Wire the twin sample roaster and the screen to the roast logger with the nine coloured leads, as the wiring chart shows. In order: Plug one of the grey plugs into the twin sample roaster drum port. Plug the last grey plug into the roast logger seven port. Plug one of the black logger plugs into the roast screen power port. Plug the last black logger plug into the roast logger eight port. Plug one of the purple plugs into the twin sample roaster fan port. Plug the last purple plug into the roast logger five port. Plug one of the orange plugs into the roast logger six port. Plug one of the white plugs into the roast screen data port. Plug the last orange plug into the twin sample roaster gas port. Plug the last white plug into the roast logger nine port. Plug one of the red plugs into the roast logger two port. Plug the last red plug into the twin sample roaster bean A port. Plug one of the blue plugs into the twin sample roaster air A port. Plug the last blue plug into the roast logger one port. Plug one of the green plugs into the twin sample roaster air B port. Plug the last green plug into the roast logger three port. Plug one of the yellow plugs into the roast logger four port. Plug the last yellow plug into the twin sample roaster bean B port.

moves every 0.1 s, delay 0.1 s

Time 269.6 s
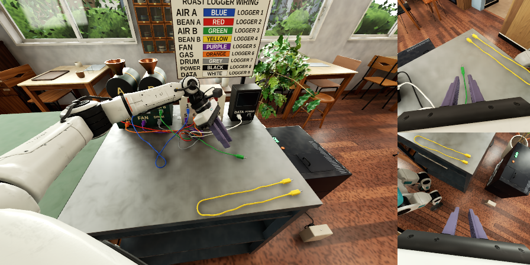C540 R615572252489597523589500545029e624541170 L530599352557579477463500407026e429551325 E523540

hold
L512506496500499500497
L523511493500497500500
L525515492500496500500
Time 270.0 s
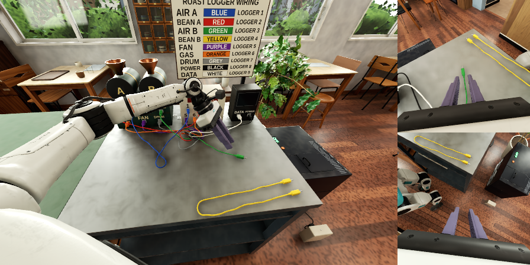C540 R615572252489597523589500545029e624541170 L534600351558579478465500406026e431551325 E523540

L522516493500497500500
L515516495500498500500
L509516497
L505516498
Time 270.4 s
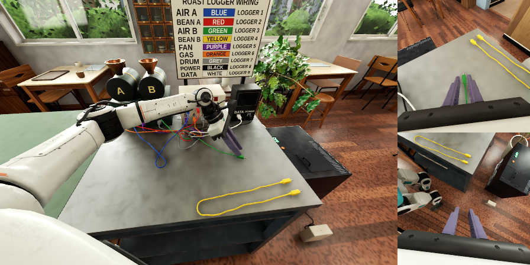C540 R615572252489597523589500545029e624541170 L542607348558579480468500405023e437554325 E523540

L503515499
L502510500
hold
hold
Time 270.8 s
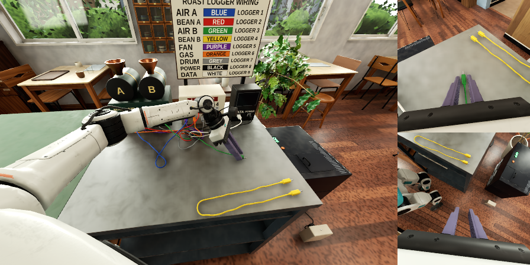C540 R615572252489597523589500545029e624541170 L543613348558579480469500405023e438557325 E523540

L499499500500500500477
hold
hold
hold
hold
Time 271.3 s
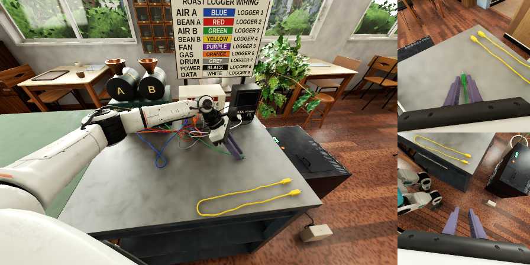C540 R615572252489597523589500545029e624541170 L543612348558579480469500405013e438557325 E523540

hold
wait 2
L498488502500497500500
L496475503500494500500e490485503
L494472505500489500500e484483502
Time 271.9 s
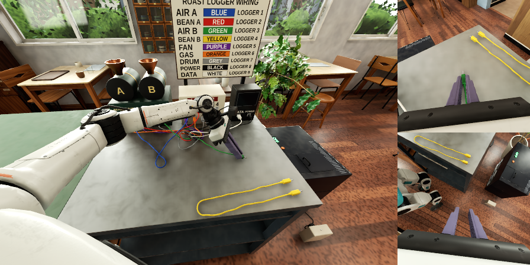C540 R615572252489597523589500545029e624541170 L543610348559579482470500405012e437556325 E523540

L494474507500485500500e483484501
L495476507500483500500
L495478507500482500500
L495479508500482499500
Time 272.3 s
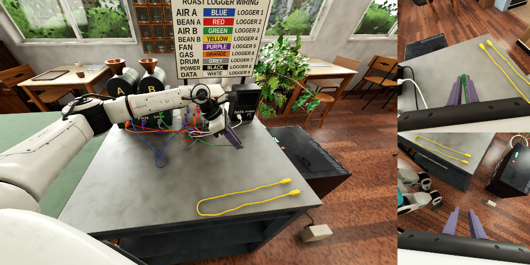C540 R615572252489597523589500545029e624541170 L540598351561579495491500400012e430548325 E523540

L495480508500482499500
L495482508499482500500
L494484509499482501500
L492487511500482500500
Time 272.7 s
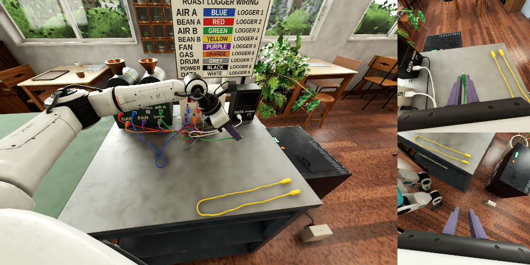C540 R615572252489597523589500545029e624541170 L538590354561579512519500402012e425542325 E523540

L491489512500482500500
L491490512500482500500
L490491513500482500500
L489494514500482501500
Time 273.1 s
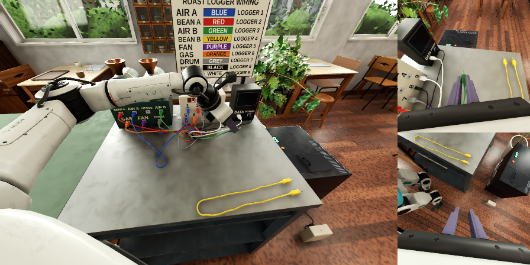C540 R615572252489597523589500545029e624541170 L534584359555579528545500411012e424538325 E523540

L488495516500482501500
L488497516500482500500e504493501
L488499516500482500500e505494501
L487500517500482500500e506495501
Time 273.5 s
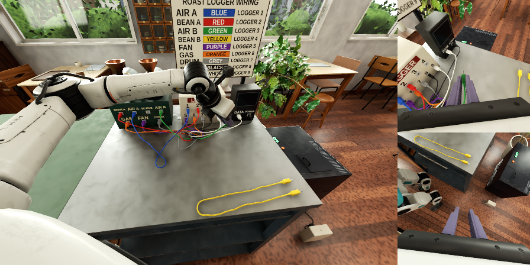C540 R615573252489597523589500545029e624541170 L529583366545579542568500427012e425536325 E523540

L487500518500482500500
L487500518500482500500
L487500518501482500500
L488501518501482500500
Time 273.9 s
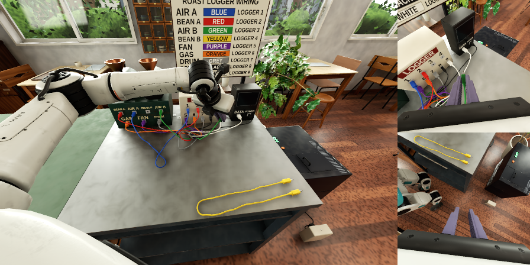C540 R615572252489597523589500545029e624541170 L523582374532579552586499449012e428534326 E523540

L488501518500482501500
L489502518500482501500
L490502519500482500500
L490503520500483500500
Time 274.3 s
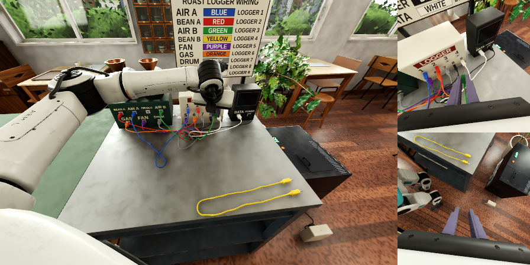C540 R615572252489597523589500545029e624541170 L518582382516579559597500474012e434534326 E523540

L491504520500483500500
L492506520501483500500
L493509520501484500500
L495512516500490500500
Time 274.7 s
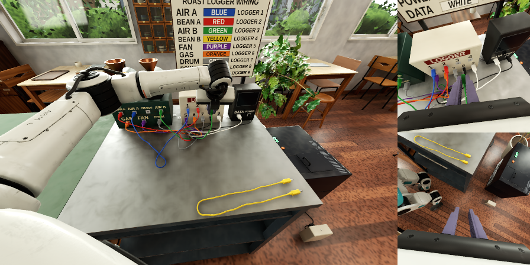C540 R615572252489597523589500545029e624541170 L514584391499579561600500501012e443534327 E523540

L497514510500496500500
L499511505
L500505502
L500502501
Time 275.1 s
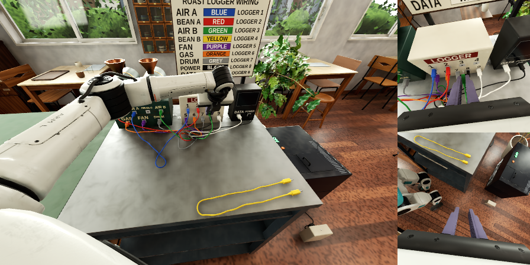C540 R615572252489597523589500545029e624541170 L512590396493579561599500511012e447537327 E523540

hold
hold
hold
hold
L499499505500499500500
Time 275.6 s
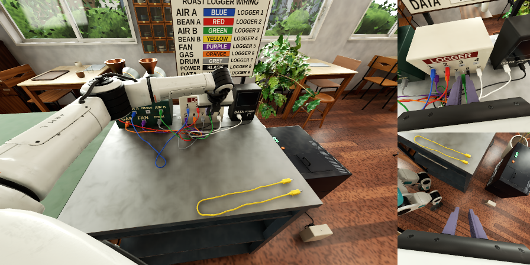C540 R615572252489597523589500545029e624541170 L512590396494579561599500511012e447537327 E523540

L498498510500498500500
L499499510
L499500508
L499500506
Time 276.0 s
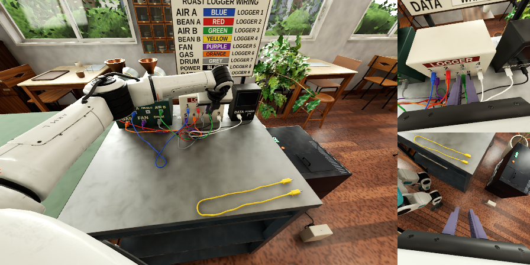C540 R615572252489597523589500545029e624541170 L512590400492579561599500513012e449537327 E523540

L500500506
L500500505
L499500505
hold
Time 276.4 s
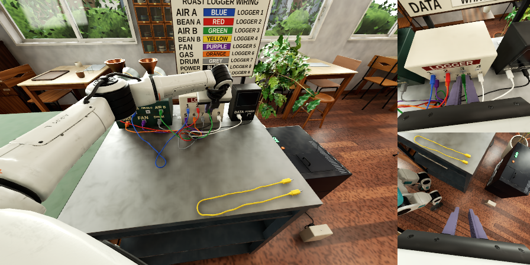C540 R615572252489597523589500545029e624541170 L512590402493579560599500512012e450537327 E523540

hold
L499500507503499500500
L499501511504499500500
L498501513504500500500
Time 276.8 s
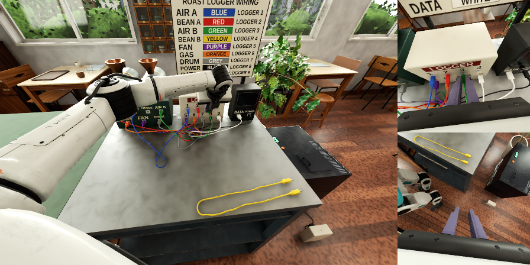C540 R615572252489597523589500545029e624541170 L512590404492578561599500513012e450537327 E523540

L498501514
L498500513499500500500
L498500510498500500500
L498501510505500500500
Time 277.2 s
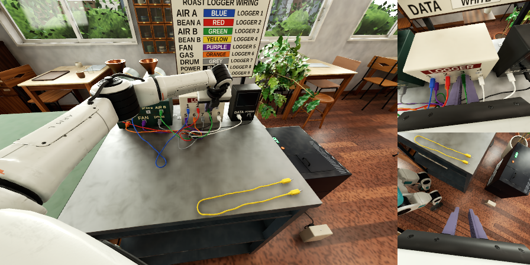C540 R615572252489597523589500545029e624541171 L511590405492580560599501513012e452537327 E523540

L498502510511500500500
L498502510506500500500
L498500510500500500500
hold
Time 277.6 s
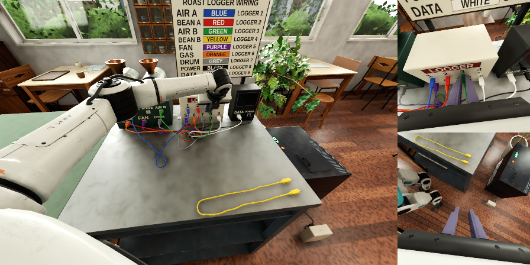C540 R615572252489597523589500545029e624541171 L512590405491577563599500513012e451538327 E523540

L498501510502500499500
hold
hold
L499500504501500500500
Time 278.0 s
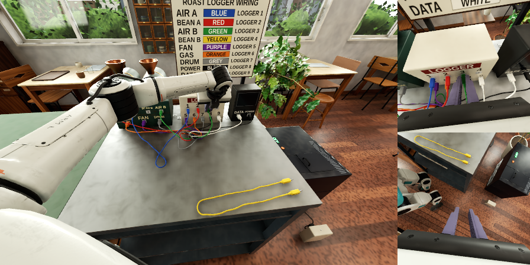C540 R615572252489597523589500545029e624541171 L511590405492578562599500513012e452538327 E523540

L499499499499500500500
L500499497
hold
hold
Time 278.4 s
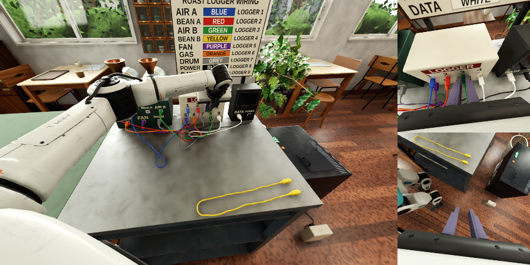C540 R615572252489597523589500545029e624541170 L511590404492578562599500513012e451537326 E523540

L500499498499500500511
hold
hold
hold
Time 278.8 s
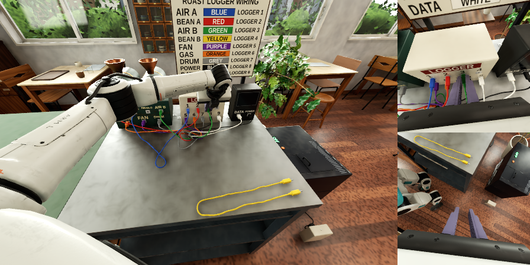C540 R615572252489597523589500545029e624541170 L511590405492579561599500513012e451537326 E523540

hold
hold
hold
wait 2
L501489490
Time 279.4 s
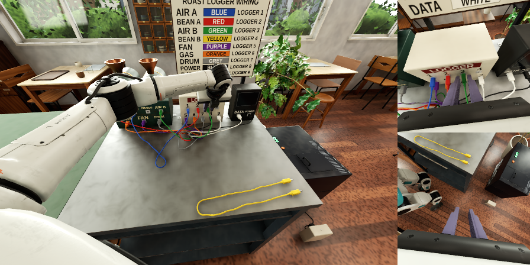C540 R615572252489597523589500545029e624541170 L511590404492579561599500513023e451537327 E523540

L504480480500502500500
L511481468500508500500e486488501
L517488459500513500500e481489500
L521494456500516500500e484495500
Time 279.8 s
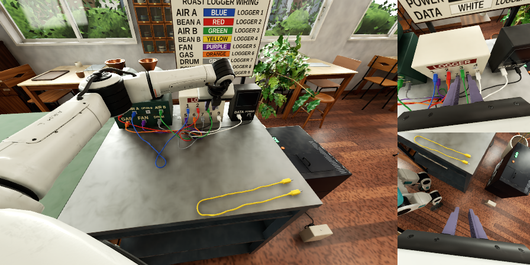C540 R615572252489597523589500545029e624541170 L514584396496579561600500507023e447534327 E523540

L524498457499518500503
L525500457499519500500
L525501457499518500500
L526500458499518500500
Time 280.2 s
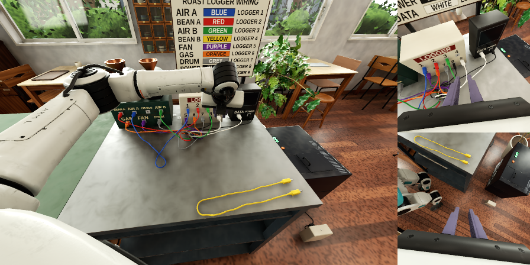C540 R615572252489597523589500545029e624541170 L524582376512578561598500481023e441532327 E523540

L526500458499518501500
L526501458500518501500
L526501457500518500500
L526501458499518500500
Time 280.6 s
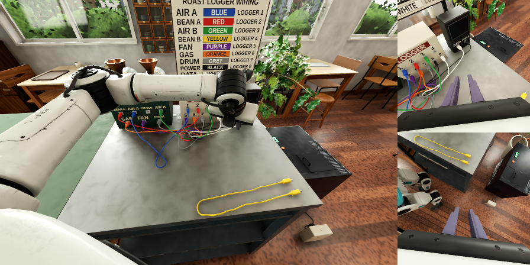C540 R615572252489597523589500545029e624541170 L535582357528579555589501455026e442533327 E523540

L526501458499518500500e508498500
L526501459499518499500e508499500
L525502459500518500500e510500500
L525504460500518500500
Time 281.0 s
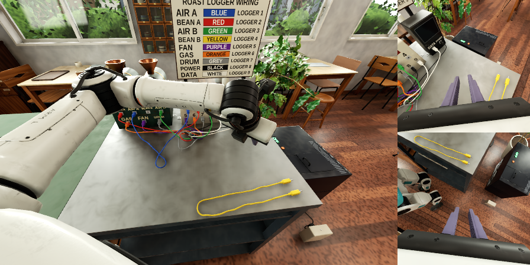C540 R615572252489597523589500545029e624541170 L547583339542579545573500432026e446533327 E523540

L525505460500519500500
L524507461499519500500
L522510463499518500500
L520518467500518500500
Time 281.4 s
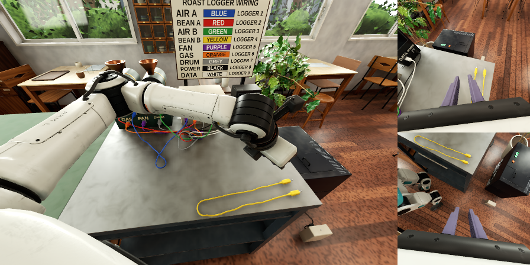C540 R615573252489597523589500545029e624541170 L558585321553579531551500414026e452535326 E523540

L517525472500517499500
L513527479500515499500
L509523485500511500500
L505515491499507500500
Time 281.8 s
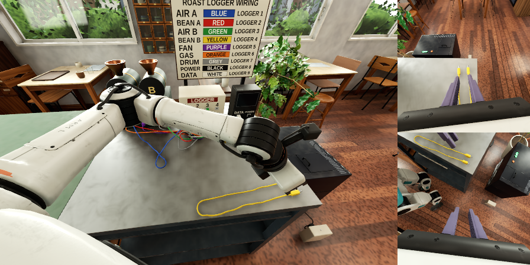C540 R615573252489597523589500545029e624541170 L566595308559579517527500404026e456542326 E523540

L502507497
hold
hold
L500500499
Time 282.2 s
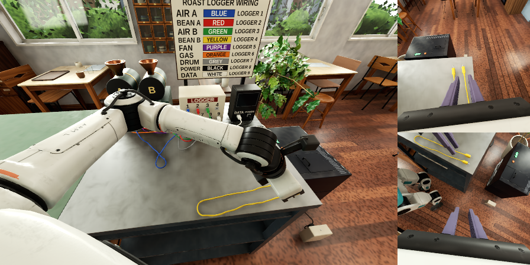C540 R615573252489597523589500545029e624541170 L567599306560579513521500402026e457544325 E523540

hold
hold
hold
L512505503500500500497e511498498
L524511505500499500500
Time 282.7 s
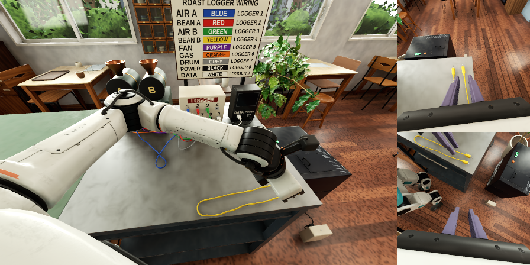C540 R615573252489597523589500545029e624541170 L567599306560579513521500402026e457544325 E523540

L526515505
L523515504
L516516503501499499500
L509516503
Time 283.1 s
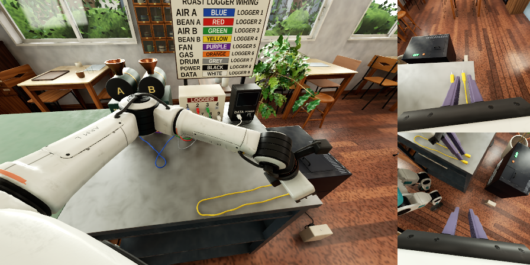C540 R615572252489597523589500545029e624541170 L577604308560579513522499403023e466546323 E523540

L505516502
L503515501500500500500
L502509500
L501503500
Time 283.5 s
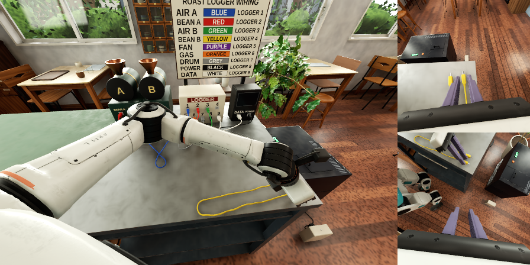C540 R615572252489597523589500545029e624541170 L580612309560579514523500403023e469550321 E523540

hold
L499500500500500500477
hold
hold
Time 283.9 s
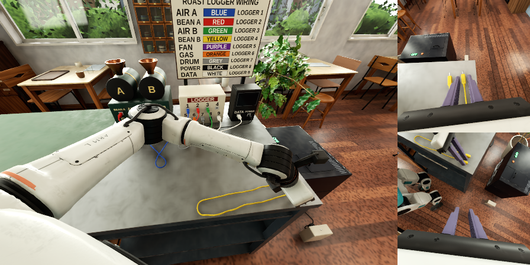C540 R615572252489597523589500545029e624541170 L581612309560579514523500403023e469551321 E523540

hold
hold
hold
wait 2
L498487501500499500500
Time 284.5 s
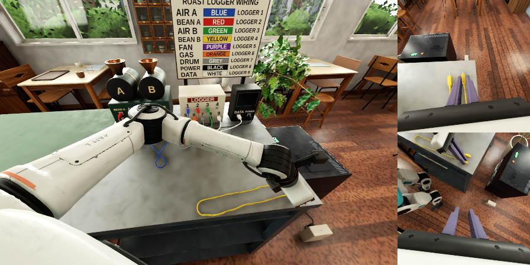C540 R615572252489597523589500545029e624541170 L581612309560579514523500403012e469551321 E523540

L495473503500497500500
L492461507500491500500
L490456512500486500500
L488460518500484500500e499474502
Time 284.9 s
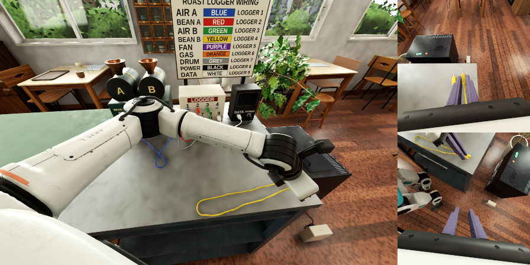C540 R615572252489597523589500545029e624541170 L578602310559579518530500404012e468546322 E523540

L485467523500483500500
L482475528500482500500
L479483533500482501500
L477489535500483501500
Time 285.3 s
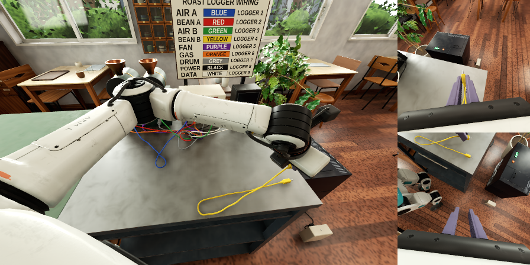C540 R615572252489597523589500545029e624541170 L572587320553579533553500415012e466536324 E523540

L476491537500483500500
L475494538500482500500
L473497539500482500500
L473498540501483500500
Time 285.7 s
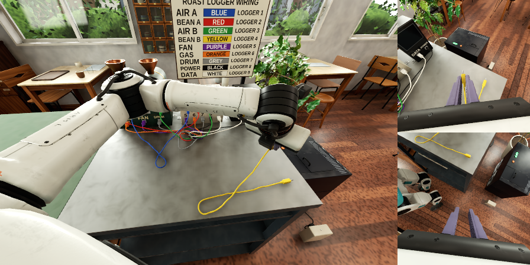C540 R615572252489597523589500545029e624541170 L561582336542579545574499433012e460534325 E523540

L472499541501483501500
L472500541500482501500
L473500541500482500500
L473500541501483500500e493497501
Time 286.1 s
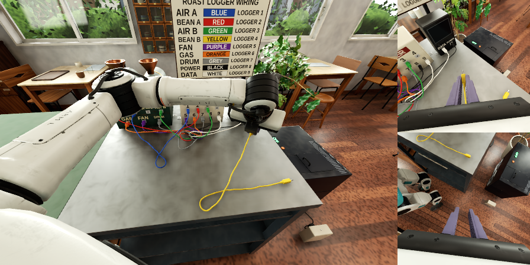C540 R615572252489597523589500545029e624541170 L549582354528579554589500455012e455534326 E523540

L473501542501483500500e496495500
L474500542500482500500e500499500
L474501541500482500500e504503500
L475502542501483500500e505499499
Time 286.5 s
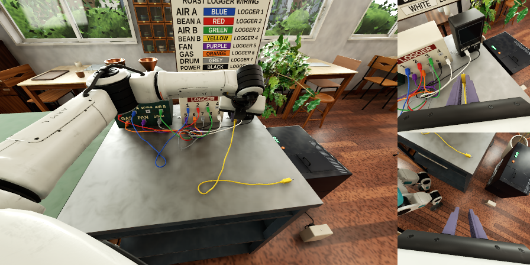C540 R615572252489597523589500545029e624541170 L536582373512579560598500480012e453533326 E523540

L477505542501484500500e511502499
L483506537500486500500
L487511530500489500500
L493513520501494500500
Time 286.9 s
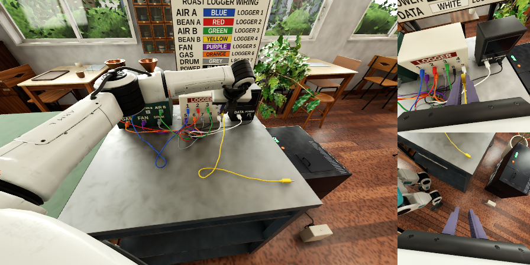C540 R615572252489597523589500545029e624541170 L526584391497579561600500505012e458534325 E523540

L498514511
L500511505
L501505502
L500502501
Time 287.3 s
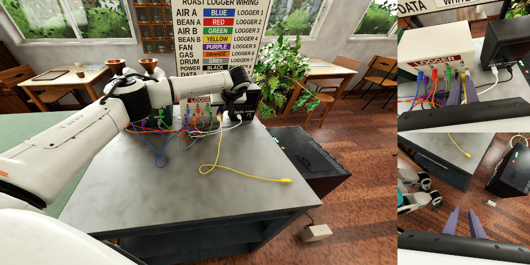C540 R615572252489597523589500545029e624541170 L524590397493579561599500511012e461537325 E523540

hold
hold
hold
hold
L500500504
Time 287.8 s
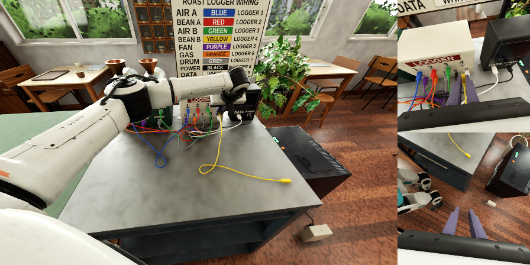C540 R615572252489597523589500545029e624541170 L524590398493579561599500511012e461537325 E523540

L499499508
L500499508
L500500507
L500500507
